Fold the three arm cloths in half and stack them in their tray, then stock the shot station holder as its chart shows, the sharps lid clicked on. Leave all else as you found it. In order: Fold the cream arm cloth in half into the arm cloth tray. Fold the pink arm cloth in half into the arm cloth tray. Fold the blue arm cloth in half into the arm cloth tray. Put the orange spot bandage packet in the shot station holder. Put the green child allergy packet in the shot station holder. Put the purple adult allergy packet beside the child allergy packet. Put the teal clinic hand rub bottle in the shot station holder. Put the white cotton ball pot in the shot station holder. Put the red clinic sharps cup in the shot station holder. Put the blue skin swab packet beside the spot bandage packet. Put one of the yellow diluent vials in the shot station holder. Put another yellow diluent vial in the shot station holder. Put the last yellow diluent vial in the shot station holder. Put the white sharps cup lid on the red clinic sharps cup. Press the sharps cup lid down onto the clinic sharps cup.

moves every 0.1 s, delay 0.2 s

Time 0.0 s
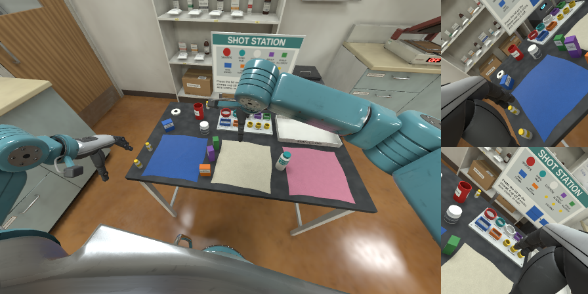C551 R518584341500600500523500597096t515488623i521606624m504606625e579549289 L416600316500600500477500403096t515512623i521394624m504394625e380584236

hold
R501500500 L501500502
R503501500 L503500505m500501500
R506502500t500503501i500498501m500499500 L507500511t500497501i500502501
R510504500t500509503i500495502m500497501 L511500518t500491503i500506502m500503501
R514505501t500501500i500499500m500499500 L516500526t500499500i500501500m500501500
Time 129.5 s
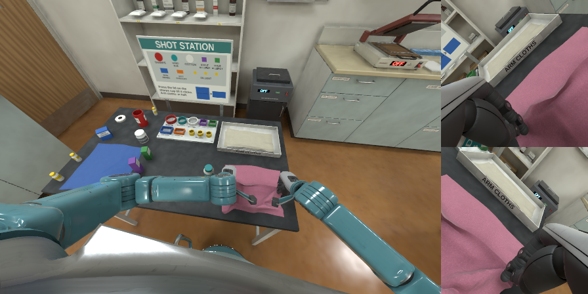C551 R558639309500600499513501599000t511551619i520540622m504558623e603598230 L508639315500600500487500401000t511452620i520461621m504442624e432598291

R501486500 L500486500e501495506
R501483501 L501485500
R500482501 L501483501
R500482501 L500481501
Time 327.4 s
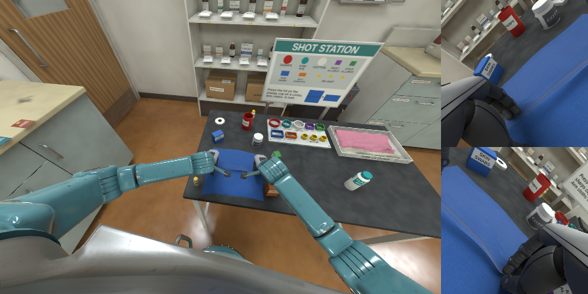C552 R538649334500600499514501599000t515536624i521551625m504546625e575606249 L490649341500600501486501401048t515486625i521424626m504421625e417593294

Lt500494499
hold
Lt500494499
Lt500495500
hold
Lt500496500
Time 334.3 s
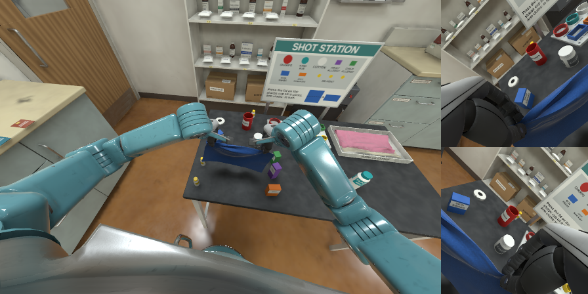C552 R538606334500600499514501599000t516536624i521550625m504546625e579595265 L490606341500600500486500401002t516457622i521442625m505438624e418581305

hold
hold
hold
hold
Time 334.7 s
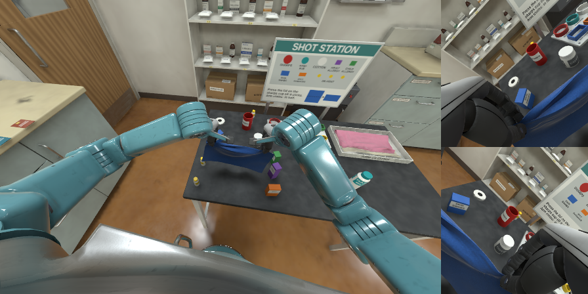C552 R538605334500600499514501599000t516536624i521550625m504546625e578595265 L490605341500600500486500401002t516457622i521442625m505438624e418580306

hold
hold
hold
hold
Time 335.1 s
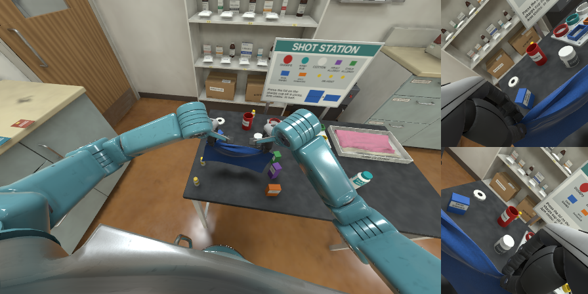C552 R538605334500600499514501599000t516536624i521550625m504546625e578595265 L490605341500600500486500401002t516457622i521442625m505438624e418580306

hold
hold
hold
hold
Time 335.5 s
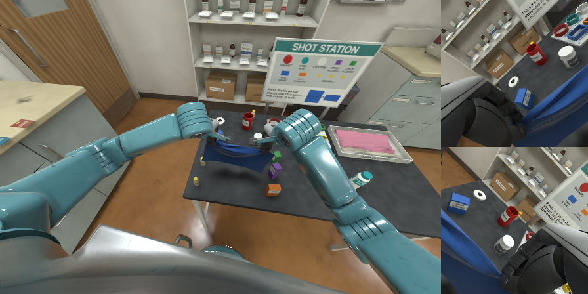C552 R538605334500600499514501599000t516536624i521550625m504546625e578595265 L490605341500600500486500401002t516457622i521442625m505438624e418580306

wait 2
R500498500 L500499501
R501497501 L500497501
R501495501501500500500 L501494501501500500500
R501493502502500500500 L501492501502500499500
R501490502503500500500 L501490502503500499500
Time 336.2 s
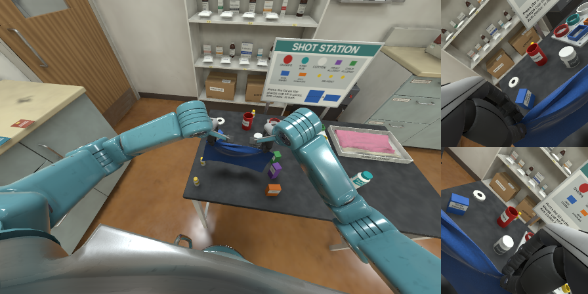C552 R538605334500600499514501599000t516536624i521550625m504546625e578594266 L490605341500600500486500401002t516457622i521442625m505438624e418580306

R502487502503500499500 L502488503503500500500
R502485503504500499500 L502485504504500500500e502491506
R503483504504500499500 L503482505504500499500
R503481506505500499500 L503481506505500499500
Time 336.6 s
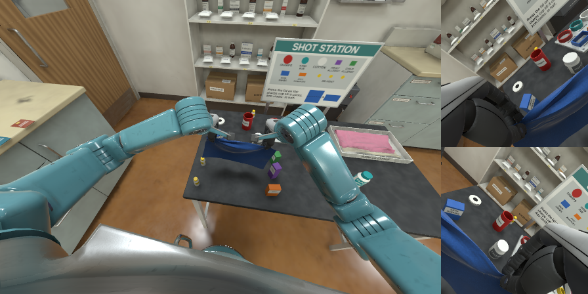C552 R539600335501600504514496599000t516536624i521550625m504546625e579593267 L491600342500600504486504401002t516457622i521442625m505438624e419579307

R504480508506500499500 L504480508505500499500
R506481511506500500500 L506481512506500499500
R509483515506500500500 L508484516506500499500
R511488520506500499500 L511488520506500499500
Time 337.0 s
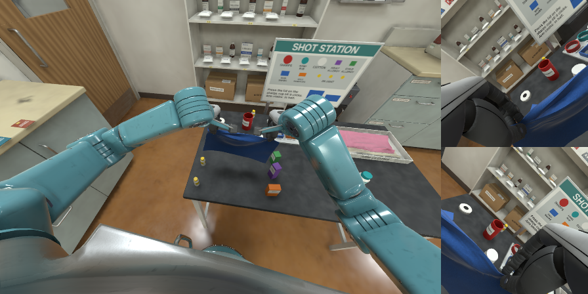C552 R541592339502599512514488598000t516536624i521550625m504546625e580591269 L493592345502599511486511402002t516457622i521442625m505438624e420576310

R512492523506500499500 L512492524506500499500
R514495525506500499500 L513494526506500499500
R514496527507500499500 L514496526506500499500
R514496527507500499500 L514496526506500499500
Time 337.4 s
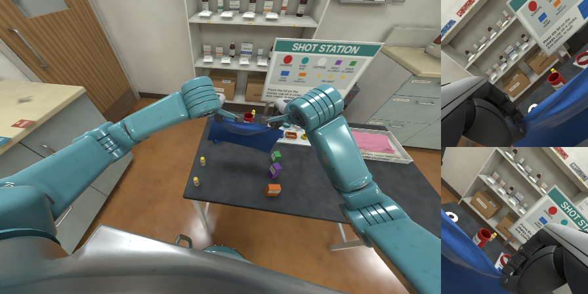C552 R544588346503598519514481597000t516536624i521550625m504546625e581588271 L497588353503598519486519403002t516457622i521442625m505438624e424573312

R514496526506500499500 L513497526506500499500
R513496524505500499500 L512496524506500499500e509494505
R512497521505500499500 L511496522506500499500e508494504
R510497519505500500500 L509497519505500499500
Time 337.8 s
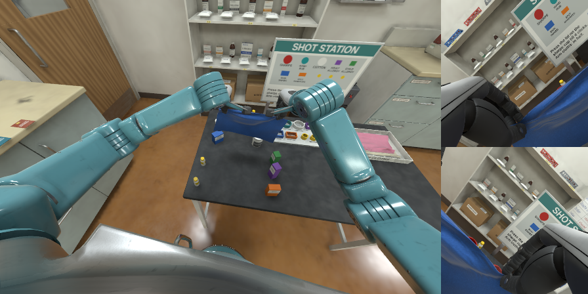C552 R551586359504596528513472595000t516536624i521550625m504546625e583586273 L503586366504596527487528405002t516457622i521442625m505438624e429571314

R509497517504500500500 L508498517504500499500
R508498514503500500500 L507498514503500500500
R507498512503500499500 L506498513503500500500
R505499510503500499500 L505498510
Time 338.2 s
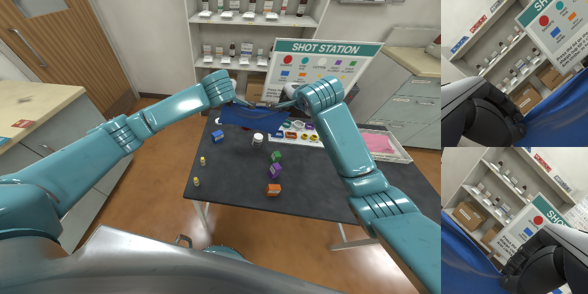C552 R555584367505594533513466593000t516536624i521550625m504546625e584584274 L507584374505594534487534407002t516457622i521442625m505438624e433569315

R504499508502500500500 L504499508502500499500
R502499505e503497501 L503499506
R502499503501500500500 L501500503501500500500
R501500502 L501499501
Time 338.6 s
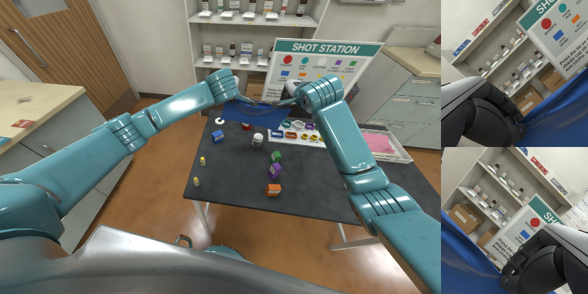C552 R557584371505593536513463592000t516536624i521550625m504546625e584583275 L509584378505593536487537408002t516457622i521442625m505438624e436569316

hold
L500500500
hold
hold
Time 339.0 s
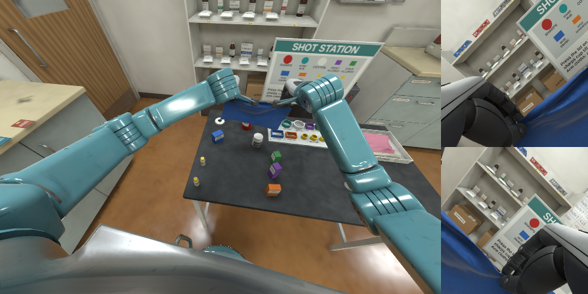C552 R558583372505593537513463592000t516536624i521550625m504546625e584582275 L510583379505593537487537408002t516457622i521442625m505438624e436568316

hold
B501496500
B502490500
B503483500
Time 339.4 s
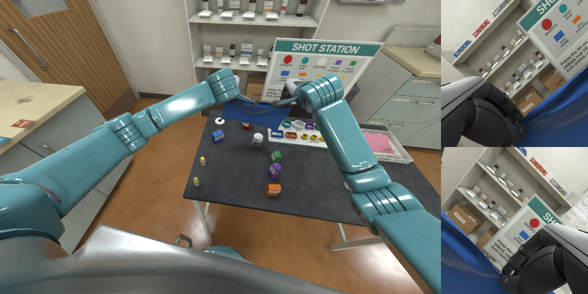C552 R558583372505593537513463592000t516536624i521550625m504546625e584582275 L510584378505593537487537408002t516457622i521442625m505438624e436569316

B504476500
B505468500
B507462500
B508456499
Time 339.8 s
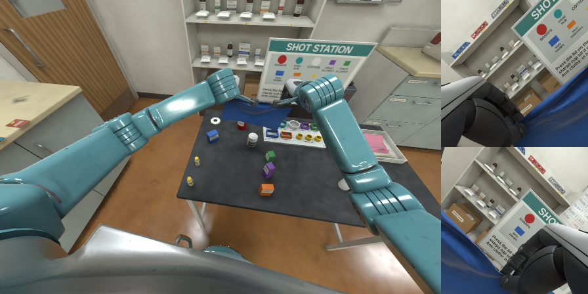C551 R558587372505593537513463592000t516536624i521550625m504546625e584585276 L510587379505593537487537408002t516457622i521442625m505438624e436572316

B509451499
B509446500
B510442500
B511438500
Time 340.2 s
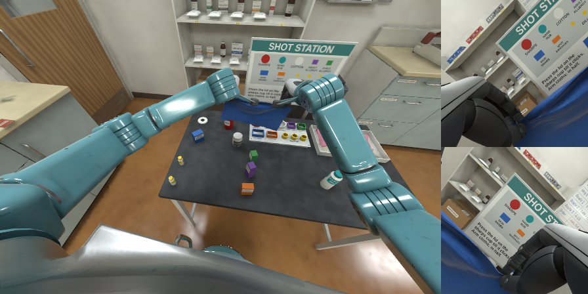C552 R561585370505593537513463592000t516536624i521550625m504546625e584584274 L513585377505593537487537408002t516457622i521442625m505438624e437570315

B512435499
B512433499
B512431499
B512430500
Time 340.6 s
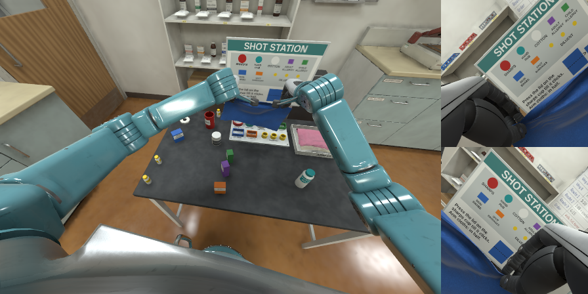C551 R568580369505593537513463592000t516536624i521550625m504546625e591579273 L520580376505593537487537408002t516457622i521442625m505438624e443565313

B513430500
B513430500
B512431499
B512434499
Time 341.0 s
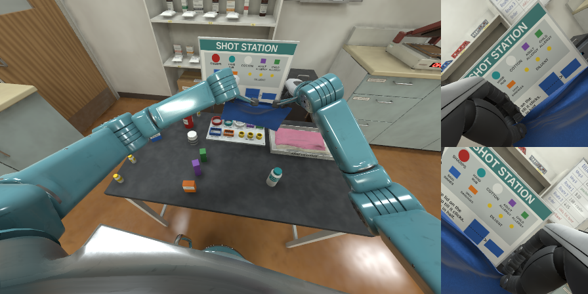C551 R568584368505593537512463592000t516536624i521550625m504546625e591583272 L520584374505593537488537408002t516457622i521442625m505438624e443569311

B511437500
B511440500
B510444500
B509448499
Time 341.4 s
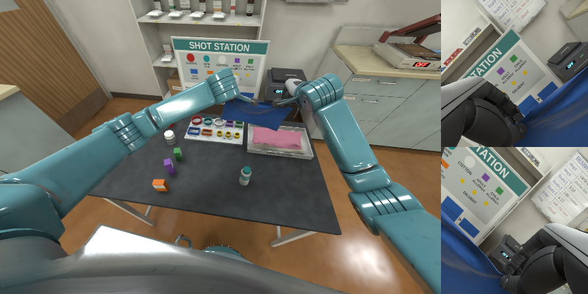C552 R562584370505593537513463592000t516536624i521550625m504546625e585582274 L514584377505593537487537408002t516457622i521442625m505438624e437569314

B508453499
B507459500
B506466500
B505472500
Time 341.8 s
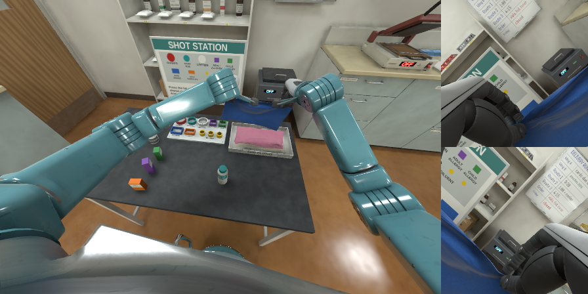C551 R559583374505593537513463592000t516536624i521550625m504546625e583582278 L511583381505593537487537408002t516457622i521442625m505438624e435568319

B504479500
B503486500
B501493500
hold
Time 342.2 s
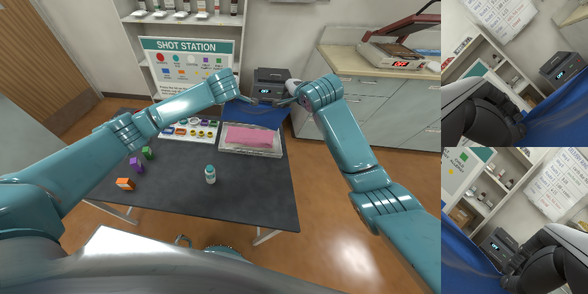C551 R556582375505593537512463592000t516536624i521550625m504546625e583580278 L507582381505593537488537408002t516457622i521442625m505438624e434567318

hold
hold
hold
hold
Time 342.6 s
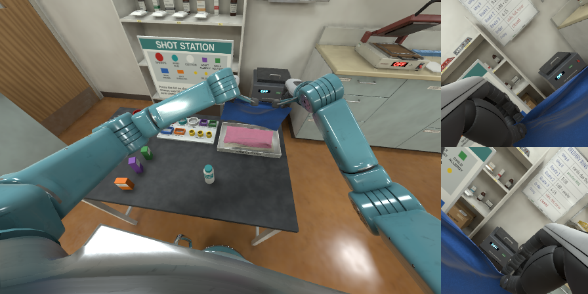C551 R559582372505593537513463592000t516536624i521550625m504546625e586581275 L511583378505593537487537408002t516457622i521442625m505438624e438568315

hold
hold
hold
hold
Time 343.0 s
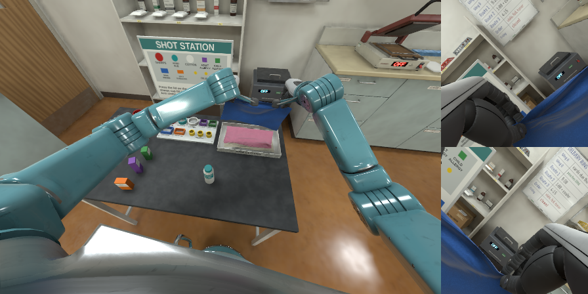C551 R559583372505593537513463592000t516536624i521550625m504546625e586581275 L511583378505593537487537408002t516457622i521442625m505438624e438568315

hold
hold
hold
hold
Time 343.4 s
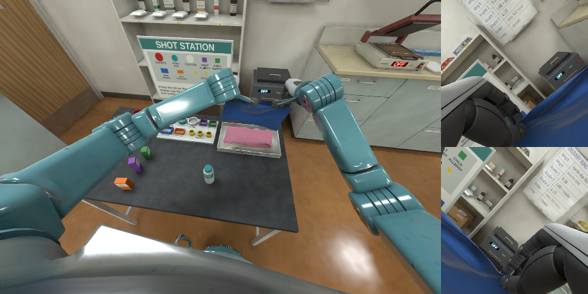C551 R559583372505593537513463592000t516536624i521550625m504546625e586581275 L511583378505593537487537408002t516457622i521442625m505438624e438568315

hold
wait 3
R500501501 L500501501
R500501502 L500502502
R501503504 L501503504
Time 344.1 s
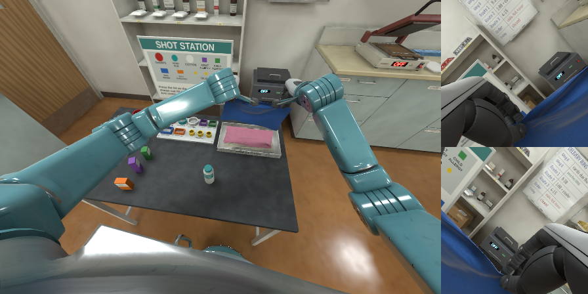C551 R559583372505593537513463592000t516536624i521550625m504546625e586581275 L511583378505593537487537408002t516457622i521442625m505438624e438568315

R501504506 L501505506
R501505509501500500500 L501507509501500500500
R501506511 L501508511
R502508513501500500500 L502510513501500500500
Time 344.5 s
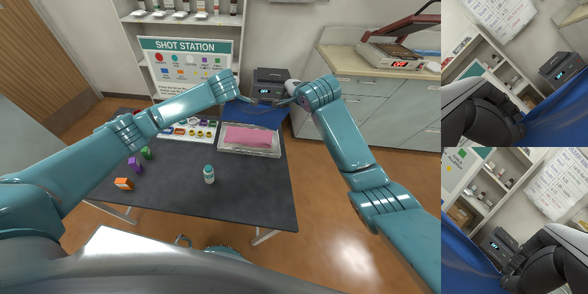C551 R560584374505593537513463592000t516536624i521550625m504546625e586581276 L511584380505593537487537408002t516457622i521442625m505438624e439568315

R503510515 L502512515501500500500
R503511516501500500500 L502513516501500500500
R502512517 L502514517
R503512518502500499500 L503514517502500500500
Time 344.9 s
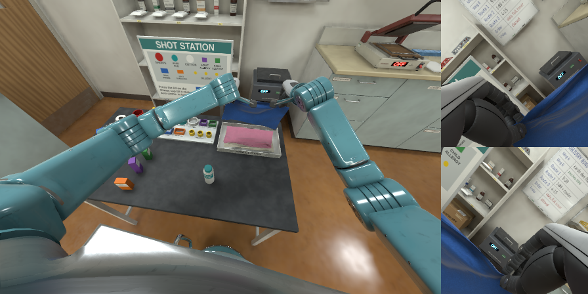C551 R560587379505592538513462591000t516536624i521550625m504546625e584580277 L512588385505592538487538408002t516457622i521442625m505438624e441569315

R503512518 L502515517
R502513516 L502516516
R502514515501500500500 L502516516501500499500
R502515514 L502517515
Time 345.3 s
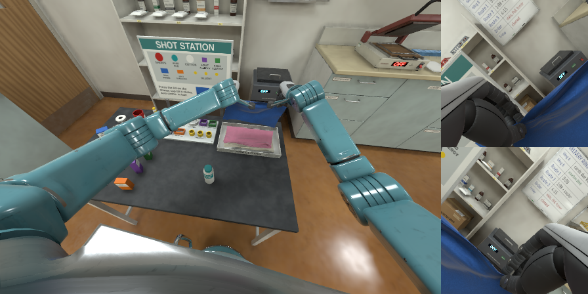C551 R561593387506592540512460591000t516536624i521550625m504546625e581578279 L513595393505592539487540409002t516457622i521442625m505438624e444569314

R502515513501500500500 L502518513501500500500
R502515512501500500500 L501518512501500500500
R501514510501500500500 L501517510
R501513509501500500500 L501515509501500499500
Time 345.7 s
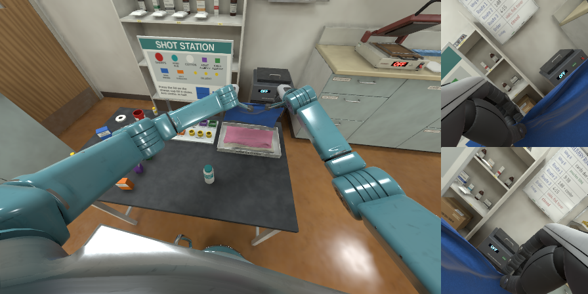C551 R562599393506591541512459590000t516536624i521550625m504546625e577577282 L514602399505591540487541410002t516457622i521442625m505438624e449570314

R501511508 L502513507
R501509506501500500500 L501510506501500500500
R501507504 L501508504
R501505503 L500505503
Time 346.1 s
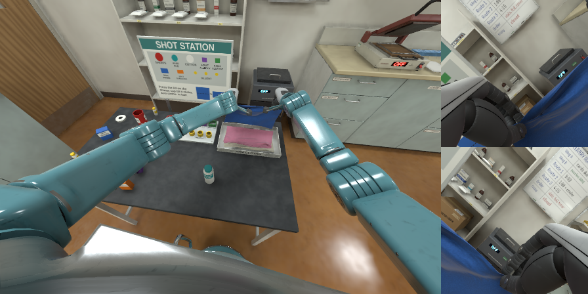C551 R563604397506591541512458590000t516536624i521550625m504546625e574575284 L515608403506591541488542410002t516457622i521442625m505438624e453571313

L500503502
R500501501 L500501501
hold
R500500500
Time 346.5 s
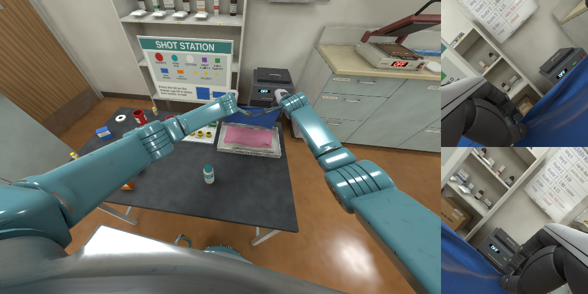C551 R563606398506591542512458590000t516536624i521550625m504546625e573574284 L515610404506591542488542410002t516457622i521442625m505438624e455571312

hold
hold
R500501500 L500502500
R500502500 L500503500
R500504500 L500506500
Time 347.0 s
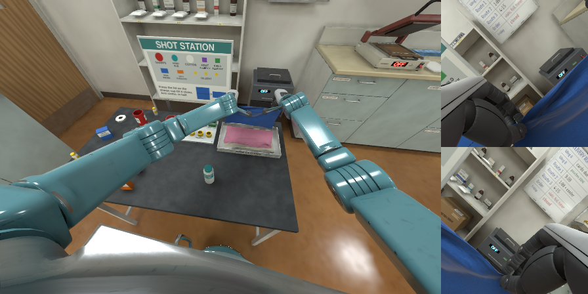C551 R563606398506591542512458590000t516536624i521550625m504546625e572574284 L515610404506591542488542410002t516457622i521442625m505438624e455571312

R500506500 L500508500
R499508499 L500511500
R499509498 L500513500
R499510496499500500500 L500515499499500500500
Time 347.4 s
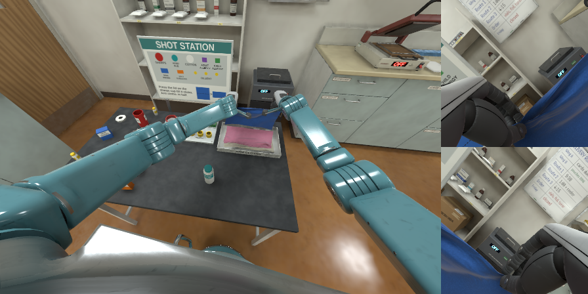C551 R563608398506591542513458590000t516536624i521550625m504546625e572574284 L515613404506591542488542410002t516457622i521442625m505438624e456572312

R499511493 L500516499
R498511491498500500500 L500516498498500500500
R498510489497500500500 L499515496497500501500
R498508488497500500500 L499512492497500501500e497502500
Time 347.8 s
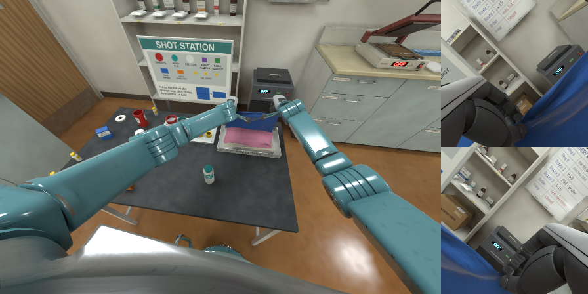C551 R562612395506591541513459590000t516536624i521550625m504546625e572577283 L515619404506591541488541410002t516457622i521442625m505438624e458573311

R498507488496500501500 L499508489497500501500i500504499
R498506488496500501500 L497506486496500500500
R499505488496500501500 L497505485496500500500
R499506488496500500500 L497505484496500501500t500497499
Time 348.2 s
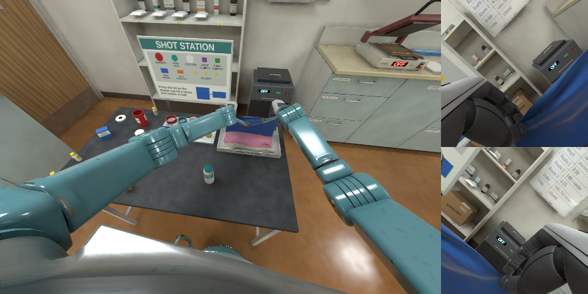C551 R561615390505593536513463592000t516536624i521550625m504546625e574581280 L514624400505593537487537408002t516457622i521442625m505438624e457574310

R499506489496500500500 L498505485496500501500
R499508488496500501500 L497506485496500500500
R499509488497500501500 L498507485497500500500
R499510488497500500500e507506493 L498507486497500501500
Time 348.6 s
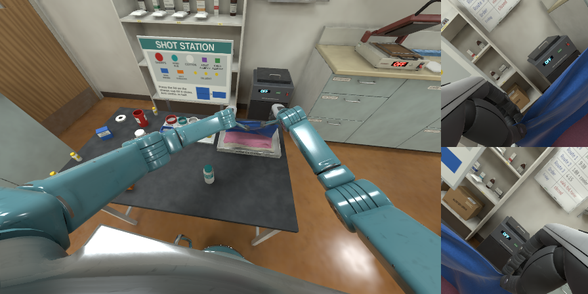C551 R561618385505595531513469594000t516536624i521550625m504546625e575583278 L513626393504595531487531406002t516457622i521442625m505438624e452577309

R498511488497500500500e506505493 L498508486497500501500
R498511489497500501500 L498508488497500500500
R499512489497500501500 L498509489497500500500
R499512490 L498509490497500501500
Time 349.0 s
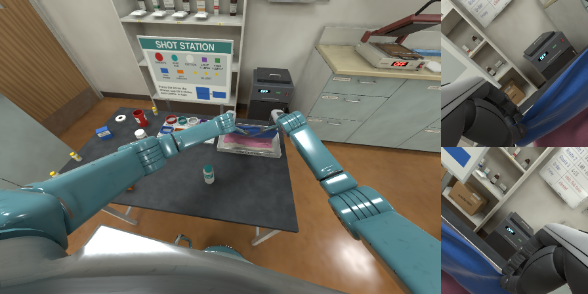C551 R560622381504596528513472595000t516536624i521550625m504546625e577586275 L513629388504596528487528405002t516457622i521442625m505438624e448580308

R499511491498500500500 L499508491497500501500
R499509493498500500500 L499507493
R499507494498500500500 L499506495499500500500
R500505496 L499504497499500500500
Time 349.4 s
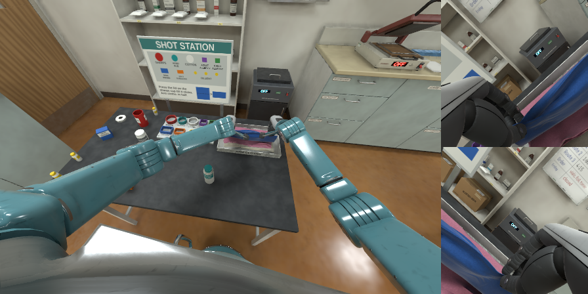C551 R560627376503597524514476596000t516536624i521550625m504546625e578589272 L512633383503597523486523404002t516457622i521442625m505438624e447582307

R500504498 L500502498
R500502499
hold
hold
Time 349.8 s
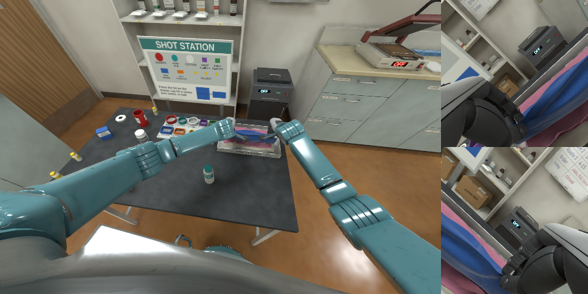C551 R560629374503597523513477596000t516536624i521550625m504546625e578590271 L512634382503597522486523404002t516457622i521442625m505438624e446583306

hold
R500501499 L500500499
R500502499499500500500 L499501498499500500500
R500504498 L499503497
R500506497499500500500 L499505497499500500500
R500510494498500501500 L499506495498500500500
